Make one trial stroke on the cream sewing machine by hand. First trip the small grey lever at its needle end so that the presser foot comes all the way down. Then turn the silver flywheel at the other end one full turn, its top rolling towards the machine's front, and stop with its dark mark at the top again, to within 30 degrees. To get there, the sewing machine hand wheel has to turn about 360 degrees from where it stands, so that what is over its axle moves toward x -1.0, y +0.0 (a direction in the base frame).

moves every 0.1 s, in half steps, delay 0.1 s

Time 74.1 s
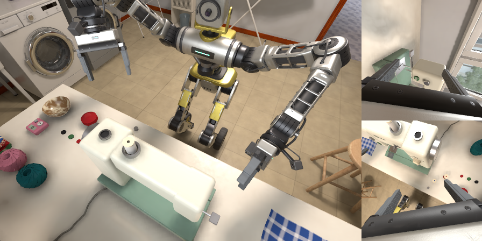C552 R444596365515590459401514494110e441569457 L542629292436535431470407481110e620582381

R475518473502572466500e488516493
R476518471502572466500
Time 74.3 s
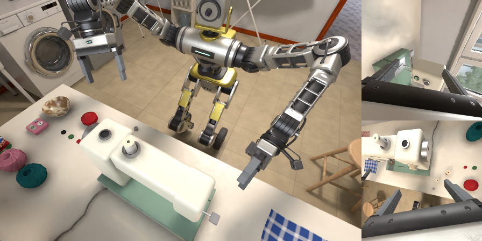C552 R441598363515588455406526520110e440571456 L542629292436535431470407481110e620582381

R476520469500570464500
R478520469500570464500e491516489
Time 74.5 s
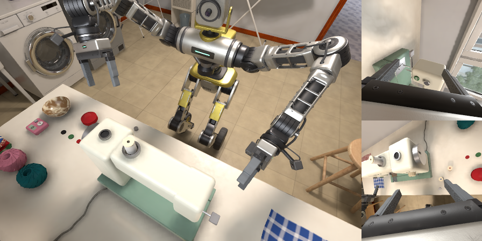C552 R439600360513587452419537545110e439573455 L542629292436535431470407481110e620582381

R478522469500570462500
R478522465500570462500e495518482
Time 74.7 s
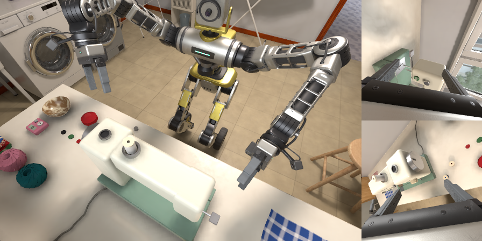C552 R436602356512585449439547563110e438574453 L542629292436535431470407481110e620582381

R480524463500570462500e499516478
R482526461500570462500
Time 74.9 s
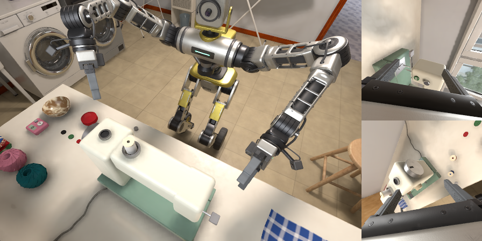C552 R434604352511584446464554576110e437576451 L542629292436535431470407481110e620582381

R484524459498568462500e503518474
R488522461498558468500
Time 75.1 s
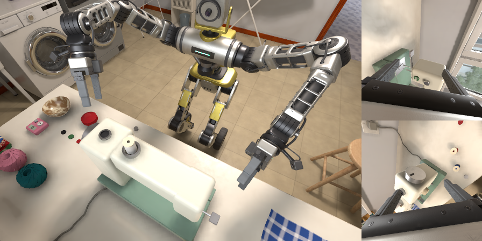C552 R432607348508582444493557582110e438577449 L542629292436535431470407481110e620582381

R490520469497548474500
R495514478497534480500
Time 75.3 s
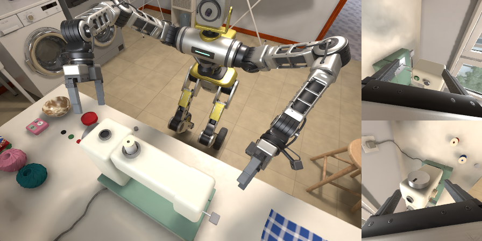C552 R430610344505581442519557580110e438580446 L542629292436535431470407481110e620582381

R499510484499522486500
R499506490498514492500
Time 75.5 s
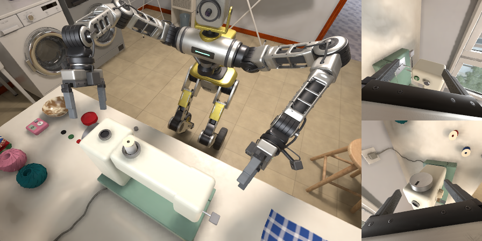C552 R430611341504580440534555576110e439580444 L542629292436535431470407481110e620582381

R498502496498508496500
R498500500
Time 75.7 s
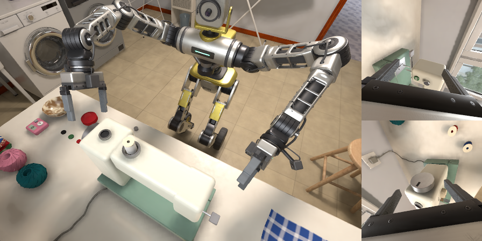C552 R430612340503580440541554574110e440581443 L542629292436535431470407481110e620582381

hold
hold
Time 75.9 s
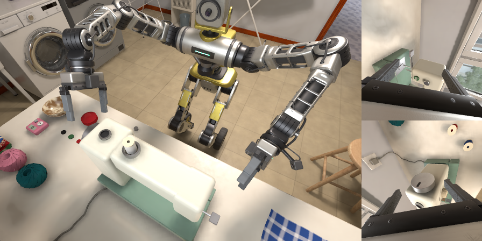C552 R429612340503579439542554573110e440581443 L542629292436535431470407481110e620582381

R500512492496496494500
R501524482493490488500
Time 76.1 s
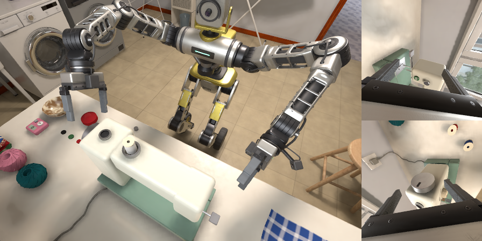C552 R429612340503579439542554573110e440581443 L542629292436535431470407481110e620582381

R499536474491488483500
R504538472489488483500
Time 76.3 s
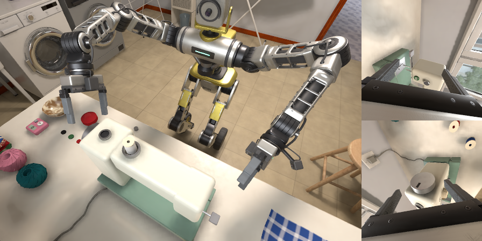C552 R429615338508578438542554573110e438584442 L542629292436535431470407481110e620582381

R508540468491490485500
R508538468493492490500
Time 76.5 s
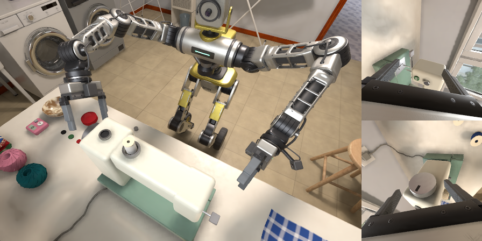C552 R430619335516574435542554573110e436588440 L542629292436535431470407481110e620582381

R511532473
R509522478498498498500
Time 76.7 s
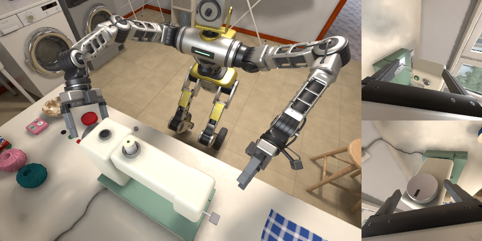C552 R431623331521572434542554573110e436593437 L542629292436535431470407481110e620582381

R507512486
R502508492
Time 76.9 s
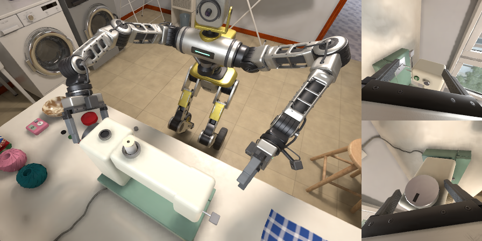C552 R432626329522571433542555573110e437595435 L542629292436535431470407481110e620582381

hold
L500500500
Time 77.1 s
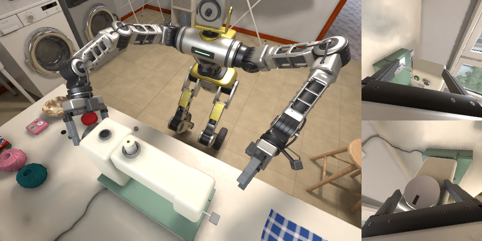C552 R432627328523571433542555573110e438596434 L542629292436535431470407481110e620582381

hold
hold
R500500500500500500460
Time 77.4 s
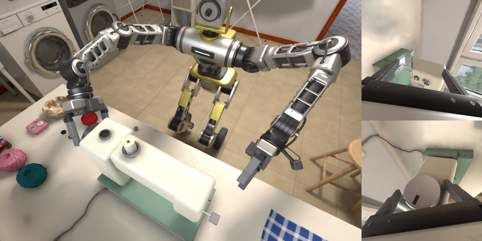C552 R432627328523571433542555573110e438596434 L542629292436535431470407481110e620582381

R500500500500500500460
R500500500500500500473
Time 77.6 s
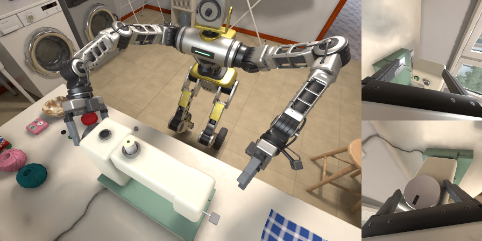C552 R432627328523571433542555573093e438596434 L542629292436535431470407481110e620582381

hold
R498500500492500506500
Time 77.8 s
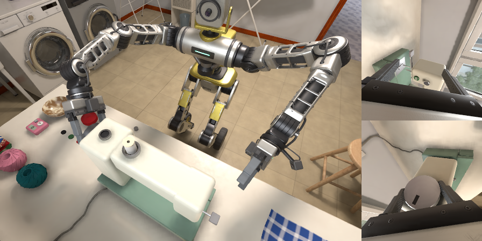C552 R432627328523571433542555573084e438596434 L542629292436535431470407481110e620582381

R498500498475500515500
R496498496459500524500
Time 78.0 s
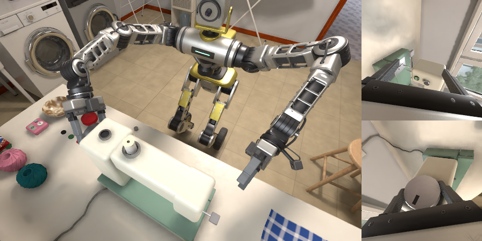C552 R432627328522570432541557571084e437596435 L542629292436535431470407481110e620582381

R496498496446500531500
R496498496440500535500
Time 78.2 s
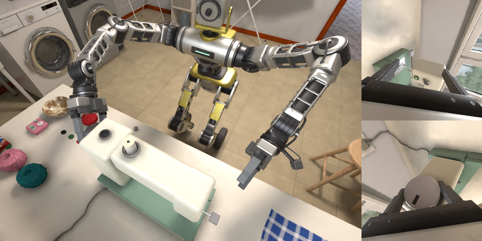C552 R432626328516561422536570562084e432594442 L542629292436534431470407481110e620582381

R498496496440500535500
R500496496442498533500e512476503
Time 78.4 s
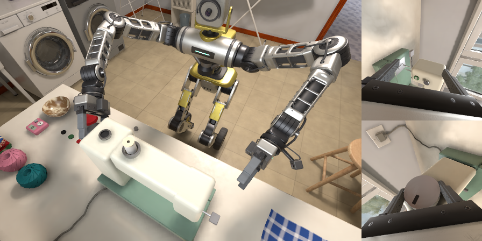C552 R432626327509543410525586544084e428592448 L542629292436534431470407481110e620582381

R500496498440498535500e501510490
R502496498434498538500e472568491
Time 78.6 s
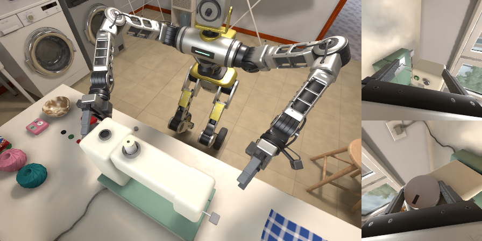C552 R432625327505523403514596523084e429589449 L542629292436535431470407481110e620582381

R502496498430500540500e459618488
R502496498432500540500e471632482
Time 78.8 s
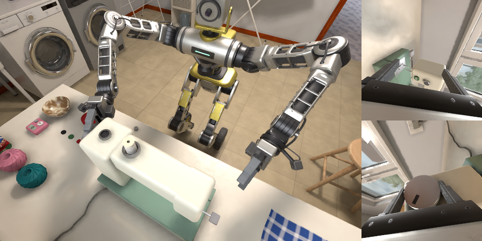C552 R432625327504499400499600499084e427595448 L542629292436535431470407481110e620582381

R500496500442500535500e491612475
R500498500454502528500
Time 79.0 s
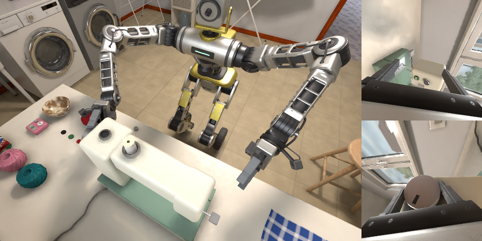C552 R432624327506474404485595473084e423609446 L542629292436535431470407481110e620582381

R500500500473502517500
R500502500490502505500
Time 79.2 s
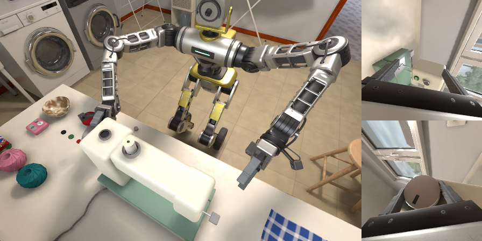C552 R432623328510458410475587457084e424618443 L542629292436535431470407481110e620582381

hold
hold
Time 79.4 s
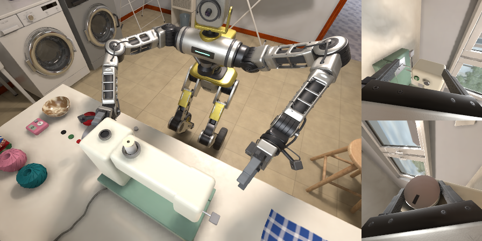C552 R432623328511454412473584453084e425619442 L542629292436535431470407481110e620582381

R500502498500500500526
hold
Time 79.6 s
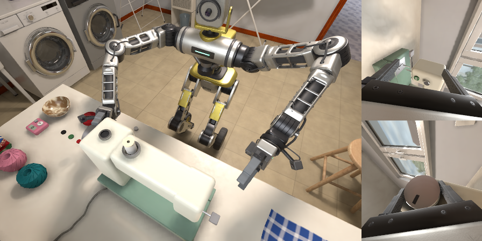C552 R432623328510454412473584453084e425619442 L542629292436535431470407481110e620582381

hold
hold
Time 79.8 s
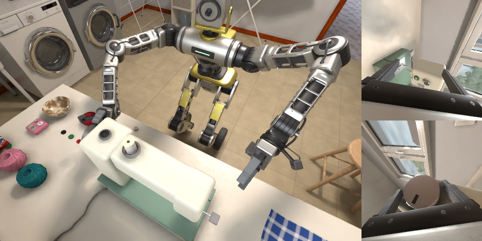C552 R432624327511454412473584453110e425620442 L542629292436535431470407481110e620582381

R498500500506502496500
R498502500521502487500
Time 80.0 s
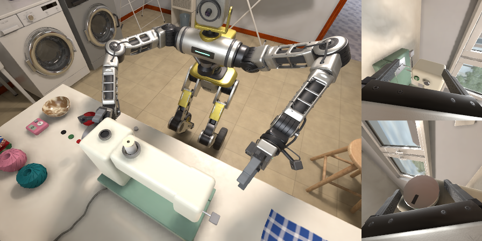C552 R432624327511454412473584453110e425620442 L542629292436535431470407481110e620582381

R498500500537500478500
R498502498556500469500
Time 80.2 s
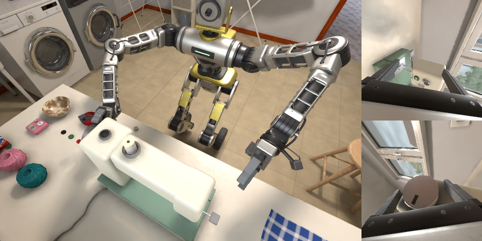C552 R432624327508459409476588459110e424618444 L542629292436535431470407481110e620582381

R498506498566500462500e494420534
R504508500570498458500
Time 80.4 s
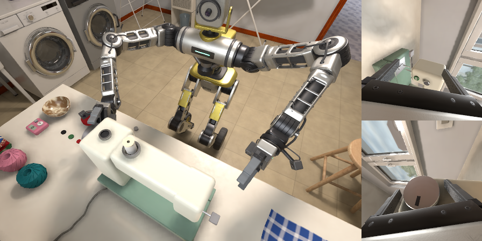C552 R431624327504477403487596477110e421612448 L542629292436535431470407481110e620582381

R504510500572498458500
R502510500572498460500
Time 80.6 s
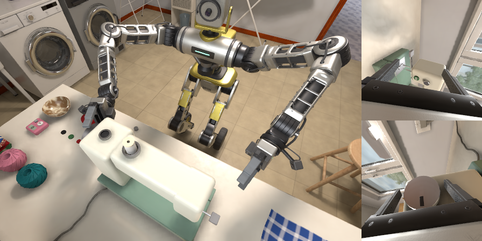C552 R431625327503503400502600503110e422602451 L542629292436535431470407481110e620582381

R500506502570500460500
R500506504568502460500e554460457
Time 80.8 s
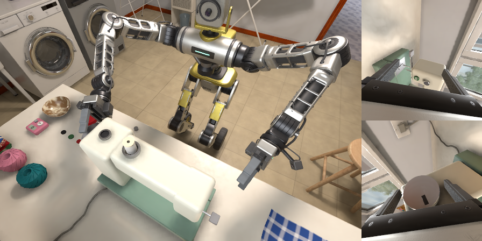C552 R432626327506528404517594529110e427592449 L542629292436535431470407481110e620582381

R502504504564502463500
R504506504556500469500e540526436
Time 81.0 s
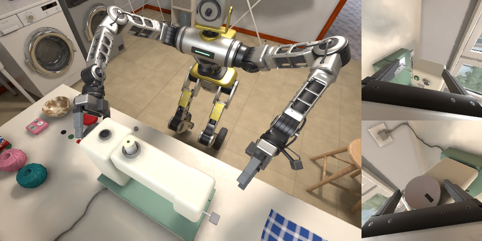C552 R432626327512550414530581551110e433587445 L542629292436535431470407481110e620582381

R506504504541498476500
R500506504523500487500
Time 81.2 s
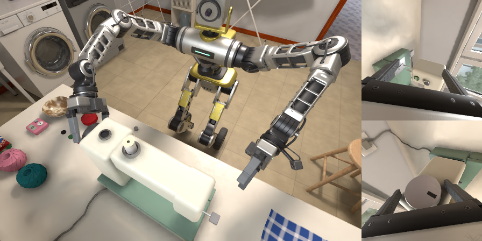C552 R432626328519565426539564566110e438589438 L542629292436535431470407481110e620582381

hold
hold
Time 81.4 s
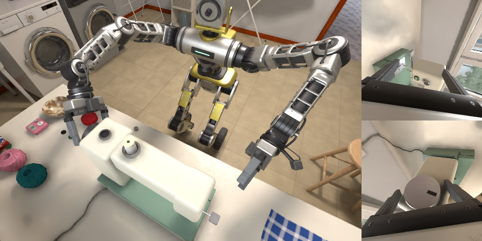C552 R432627328523571433542555572110e441592434 L542629292436535431470407481110e620582381

R498500500500500500460
R498500500500500500460
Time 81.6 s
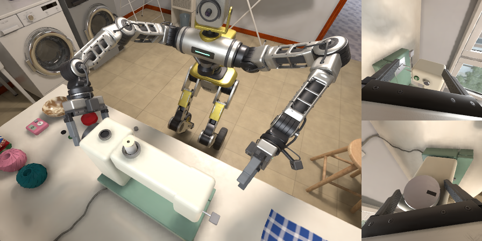C552 R432627328523571433542554572110e441592434 L542629292436535431470407481110e620582381

R500500500500500500460
R500500500500500500483
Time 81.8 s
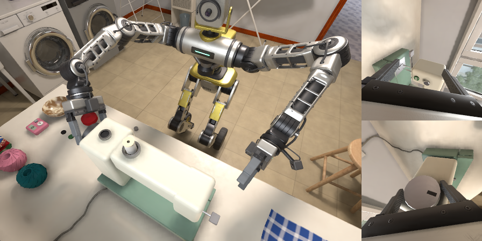C552 R432627328523571433542554572084e441592434 L542629292436535431470407481110e620582381

hold
R498500500490500507500e477496521
